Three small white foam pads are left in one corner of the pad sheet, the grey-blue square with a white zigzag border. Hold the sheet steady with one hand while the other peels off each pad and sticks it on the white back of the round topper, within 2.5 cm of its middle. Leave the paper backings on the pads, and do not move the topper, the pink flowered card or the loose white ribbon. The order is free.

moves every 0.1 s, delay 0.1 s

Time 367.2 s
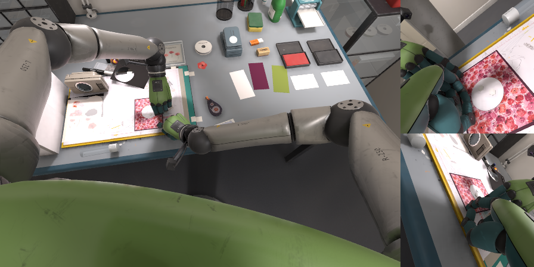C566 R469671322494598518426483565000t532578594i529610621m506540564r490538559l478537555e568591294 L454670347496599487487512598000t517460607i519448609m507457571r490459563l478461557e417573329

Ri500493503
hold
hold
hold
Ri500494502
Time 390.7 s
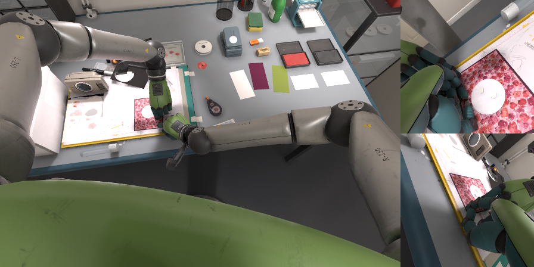C566 R469671322494598519426483565000t532578594i529610622m506540564r490538559l478537555e569592294 L454671346495600496487503599005t517467606i518439608m506457574r490460566l478461559e413571328

hold
hold
hold
hold
hold
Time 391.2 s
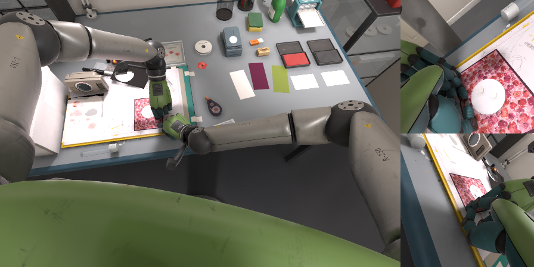C566 R469671322494598519426483565000t532578594i529610622m506540564r490538559l478537555e569592294 L454671346495600496487503599005t517467606i518439608m506457574r490460566l478461559e413571328

Ri500499500
hold
hold
hold
hold
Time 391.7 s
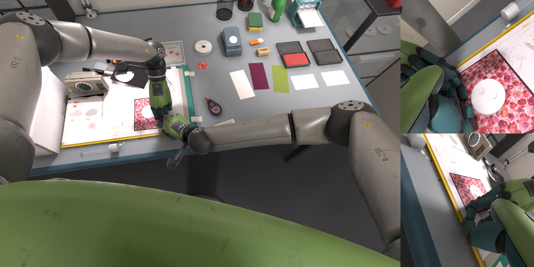C566 R469671322494598519426483565000t532578594i529610621m506540564r490538559l478537555e569592294 L454671346495600496487503599005t517467606i518439608m506457574r490460566l478461559e413571328

hold
hold
hold
hold
hold
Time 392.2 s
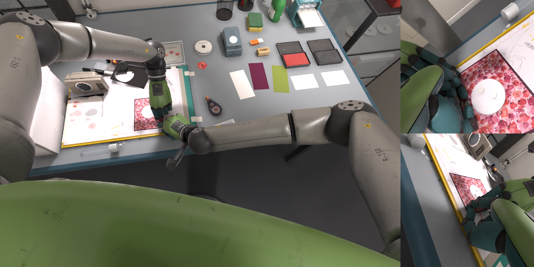C566 R469671322494598519426483565000t532578594i529610621m506540564r490538559l478537555e569592294 L454671346495600496487503599005t517467606i518439608m506457574r490460566l478461559e413571328

hold
Ri500498501
hold
hold
hold
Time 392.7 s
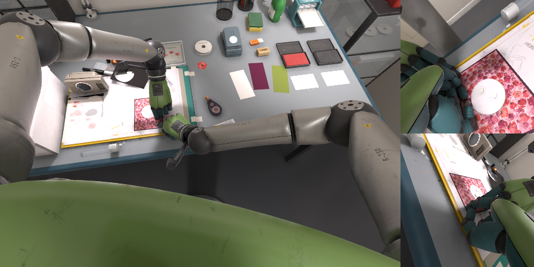C566 R469671322494598519426483565000t532578594i529610621m506540564r490538559l478537555e569592294 L454671346495600496487503599005t517467606i518439608m506457574r490460566l478461559e413571328

hold
hold
hold
hold
L501500500
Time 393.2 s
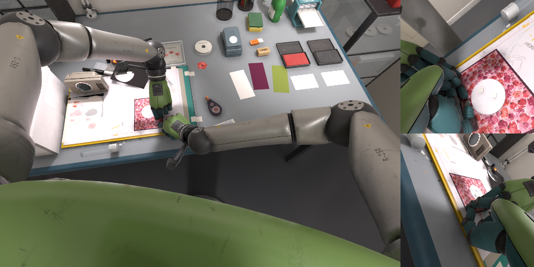C566 R469671322494598519426483565000t532578594i529610621m506540564r490538559l478537555e569592294 L454671346495600496487503599005t517467606i518439608m506457574r490460566l478461559e413571328

hold
hold
Ri500499501
L500501500
hold
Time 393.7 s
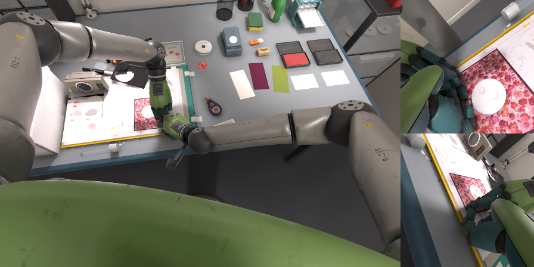C566 R469671322494598519426483565000t532578594i529610622m506540564r490538559l478537555e569592294 L454671346495600496487503599005t517467606i518439608m506457574r490460566l478461559e413571328

hold
hold
hold
hold
Ri500498500
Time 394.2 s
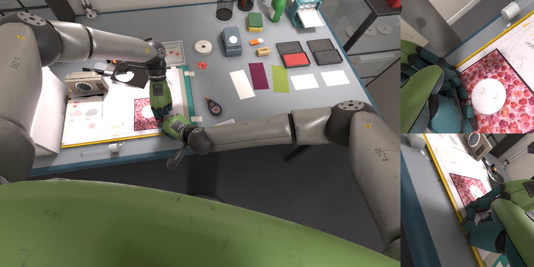C566 R469671322494598519426483565000t532578594i529610622m506540564r490538559l478537555e569592294 L454671346495600496487503599005t517467606i518439608m506457574r490460566l478461559e413571328

hold
Ri500499499
hold
hold
Ri499498501
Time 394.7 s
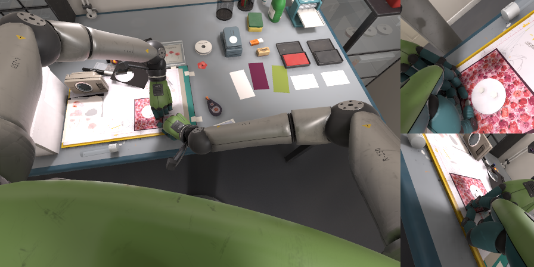C566 R469671322494598519426483565000t532578594i529610620m506540564r490538559l478537555e569592294 L454671346495600496487503599005t517467606i518439608m506457574r490460566l478461559e413571328

hold
hold
hold
Ri500498501
hold
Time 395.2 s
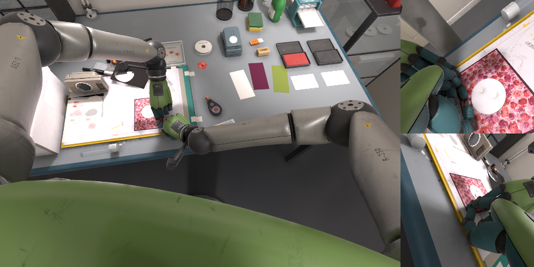C566 R469671322494598519426483565000t532578594i528610621m506540564r490538559l478537555e569592294 L454671346495600496487503599005t517467606i518439608m506457574r490460566l478461559e413571328

hold
hold
L500500499
hold
Ri500499501 L500500500
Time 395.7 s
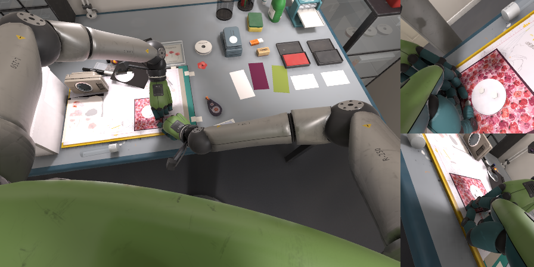C566 R469671322494598519426483565000t532578594i528610621m506540564r490538559l478537555e569592294 L454671346495600496487503599005t517467606i518439608m506457574r490460566l478461559e413571328

hold
hold
Ri501498501
hold
hold
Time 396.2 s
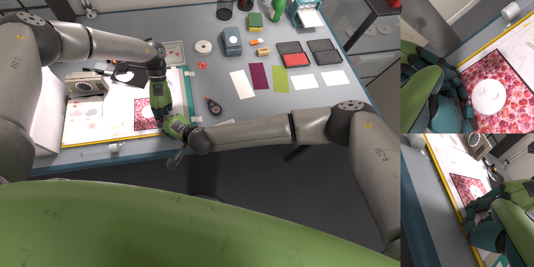C566 R469671322494598519426483565000t532578594i529610622m506540564r490538559l478537555e569592294 L454671346495600496487503599005t517467606i518439608m506457574r490460566l478461559e413571328

Ri500499500
hold
hold
hold
hold
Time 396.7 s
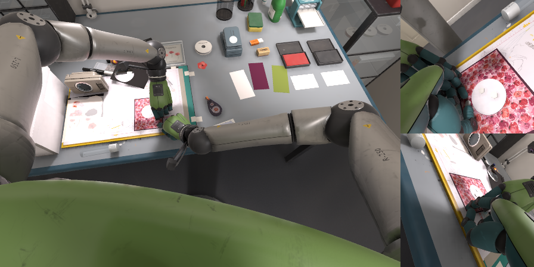C566 R469671322494598519426483565000t532578594i529610621m506540564r490538559l478537555e569592294 L454671346495600496487503599005t517467606i518439608m506457574r490460566l478461559e413571328

hold
hold
hold
hold
hold
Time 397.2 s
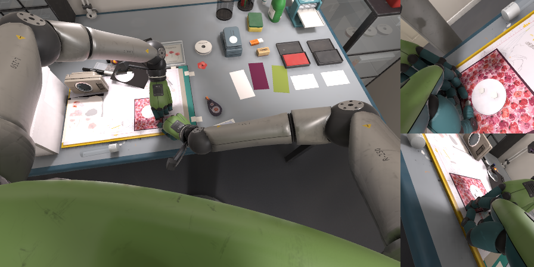C566 R469671322494598519426483565000t532578594i529610621m506540564r490538559l478537555e569592294 L454671346495600496487503599005t517467606i518439608m506457574r490460566l478461559e413571328

hold
hold
hold
Ri499498501
hold
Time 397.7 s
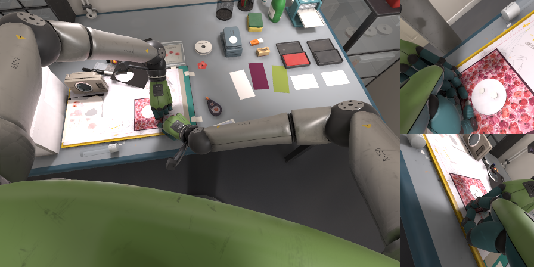C566 R469671322494598519426483565000t532578594i529610621m506540564r490538559l478537555e569592294 L454671346495600496487503599005t517467606i518439608m506457574r490460566l478461559e413571328

hold
hold
hold
hold
Ri500499500
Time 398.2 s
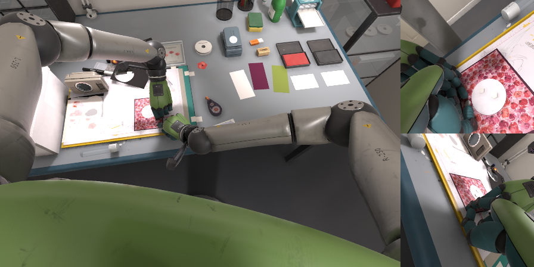C566 R469671322494598519426483565000t532578594i528610622m506540564r490538559l478537555e569592294 L454671346495600496487503599005t517467606i518439608m506457574r490460566l478461559e413571328

hold
Ri501499500
hold
hold
hold
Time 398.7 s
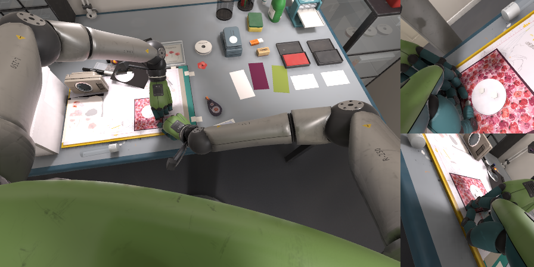C566 R469671322494598519426483565000t532578594i529610621m506540564r490538559l478537555e569592294 L454671346495600496487503599005t517467606i518439608m506457574r490460566l478461559e413571328

Ri500498501
hold
hold
hold
hold
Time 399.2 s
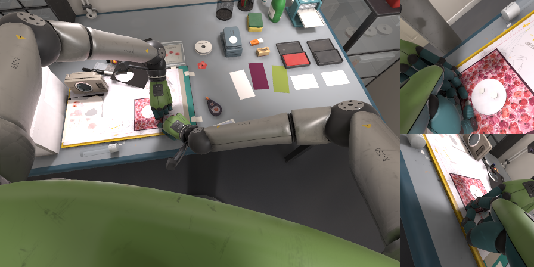C566 R469671322494598519426483565000t532578594i529610621m506540564r490538559l478537555e569592294 L454671346495600496487503599005t517467606i518439608m506457574r490460566l478461559e413571328

hold
hold
hold
hold
hold
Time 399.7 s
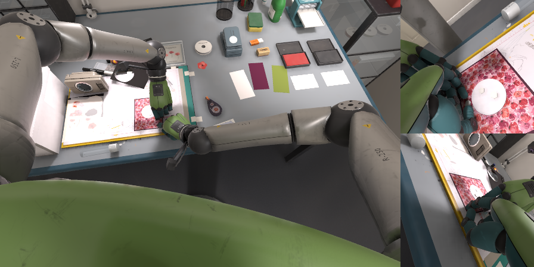C566 R469671322494598519426483565000t532578594i529610621m506540564r490538559l478537555e569592294 L454671346495600496487503599005t517467606i518439608m506457574r490460566l478461559e413571328

hold
hold
hold
hold
hold
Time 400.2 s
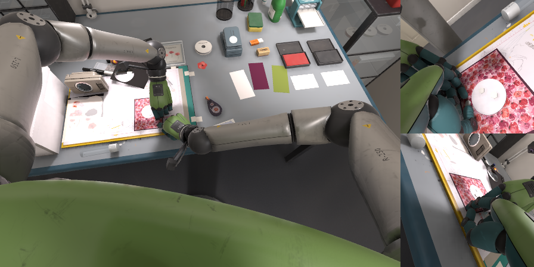C566 R469671322494598519426483565000t532578594i529610621m506540564r490538559l478537555e569592294 L454671346495600496487503599005t517467606i518439608m506457574r490460566l478461559e413571328

hold
Ri499498500
hold
hold
Ri500498501
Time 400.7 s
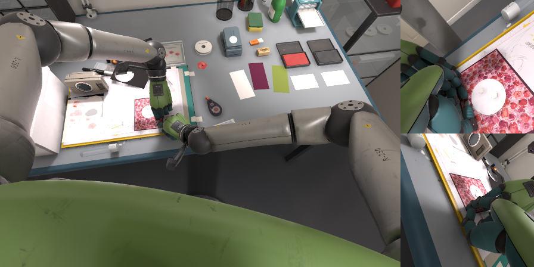C566 R469671322494598519426483565000t532578594i528609621m506540564r490538559l478537555e569592294 L454671346495600496487503599005t517467606i518439608m506457574r490460566l478461559e413571328

Ri500497501
hold
Ri500498501
Ri500498501
hold
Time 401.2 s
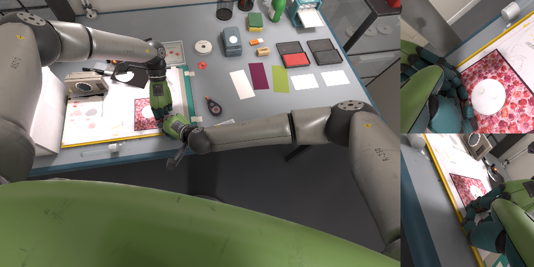C566 R469671322494598519426483565000t532578594i528609621m506540564r490538559l478537555e569592294 L454671346495600496487503599005t517467606i518439608m506457574r490460566l478461559e413571328

Ri501499501
hold
hold
hold
hold
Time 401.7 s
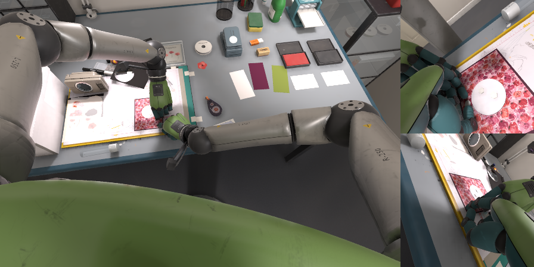C566 R469671322494598519426483565000t532578594i529610622m506540564r490538559l478537555e569592294 L454671346495600496487503599005t517467606i518439608m506457574r490460566l478461559e413571328

hold
Ri500499500
hold
hold
hold
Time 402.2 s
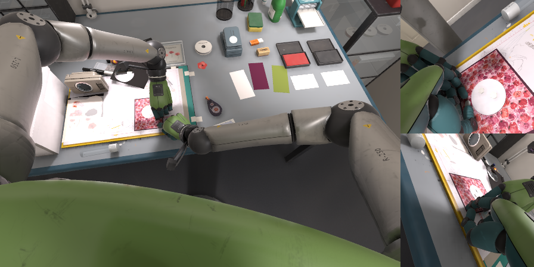C566 R469671322494598519426483565000t532578594i529610621m506540564r490538559l478537555e569592294 L454671346495600496487503599005t517467606i518439608m506457574r490460566l478461559e413571328

hold
hold
hold
hold
hold
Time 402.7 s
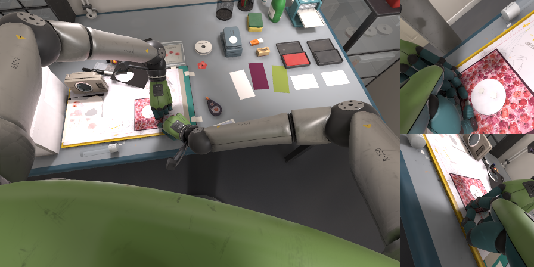C566 R469671322494598519426483565000t532578594i529610621m506540564r490538559l478537555e569592294 L454671346495600496487503599005t517467606i518439608m506457574r490460566l478461559e413571328

hold
hold
hold
hold
hold
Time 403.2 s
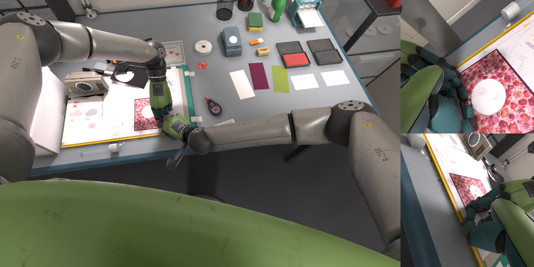C566 R469671322494598519426483565000t532578594i529610621m506540564r490538559l478537555e569592294 L454671346495600496487503599005t517467606i518439608m506457574r490460566l478461559e413571328

hold
hold
hold
hold
Ri500499500
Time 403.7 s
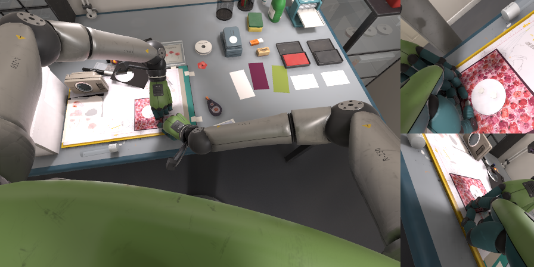C566 R469671322494598519426483565000t532578594i529610621m506540564r490538559l478537555e569592294 L454671346495600496487503599005t517467606i518439608m506457574r490460566l478461559e413571328

hold
Ri500500501
hold
hold
Ri500501500
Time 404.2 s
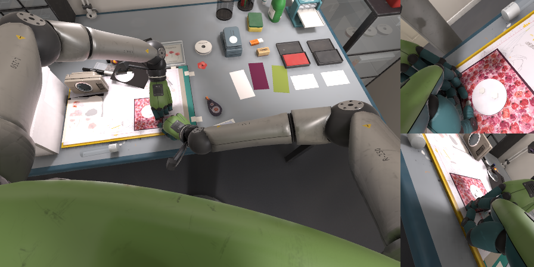C566 R469671322494598519426483565000t532578594i529611622m506540564r490538559l478537555e569592294 L454671346495600496487503599005t517467606i518439608m506457574r490460566l478461559e413571328

Ri500500499
Ri500499500
Ri500499500
Ri500498500
hold
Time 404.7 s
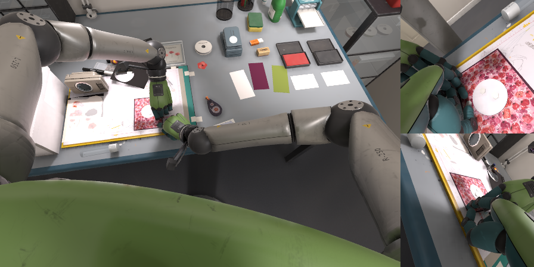C566 R469671322494598519426483565000t532578594i529612621m506540564r490538559l478537555e569592294 L454671346495600496487503599005t517467606i518439608m506457574r490460566l478461559e413571328

Ri500497501
Ri500497501
hold
hold
hold
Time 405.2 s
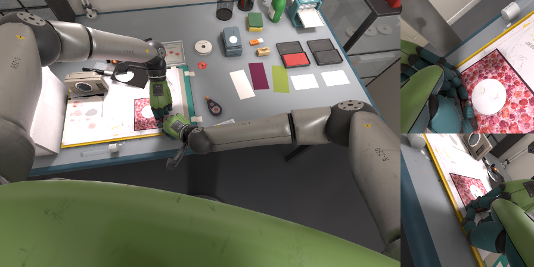C566 R469671322494598519426483565000t532578594i529610621m506540564r490538559l478537555e569592294 L454671346495600496487503599005t517467606i518439608m506457574r490460566l478461559e413571328

Ri500497501
hold
hold
hold
hold
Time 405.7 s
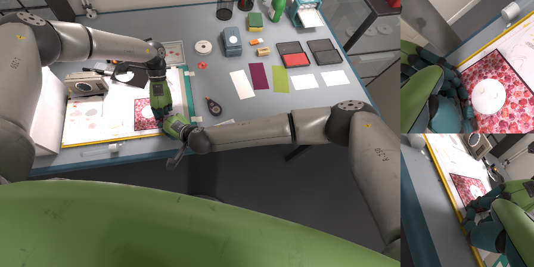C566 R469671322494598519426483565000t532578594i529609621m506540564r490538559l478537555e569592294 L454671346495600496487503599005t517467606i518439608m506457574r490460566l478461559e413571328

hold
Ri500497502
hold
Ri500498501
hold
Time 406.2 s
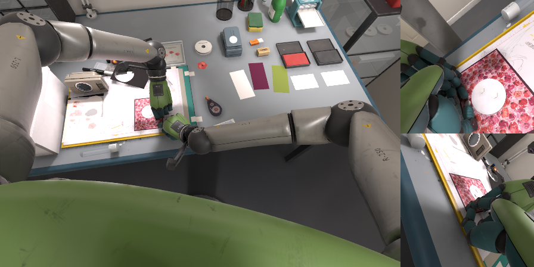C566 R469670322494598519426483565000t532578594i529609622m506540564r490538559l478537555e569592294 L454671346495600496487503599005t517467606i518439608m506457574r490460566l478461559e413571328

L500501500
hold
hold
Lt500499500i500501500
Lt500495500i500505500
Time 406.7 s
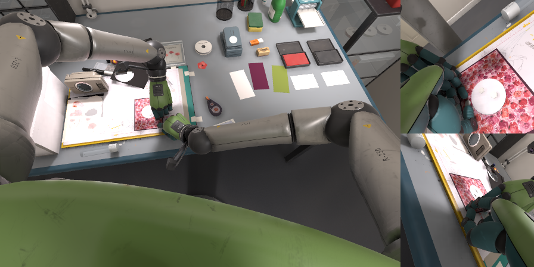C566 R469671322494598519426483565000t532578594i529609622m506540564r490538559l478537555e569592294 L454672346495600496487503599005t517467606i518439608m506457574r490460566l478461559e413571328

Ri500499500
hold
Lt500501499i500501499m500500499r500500499
Lm500500498r500500498l501500499
Lt500501500l501500498
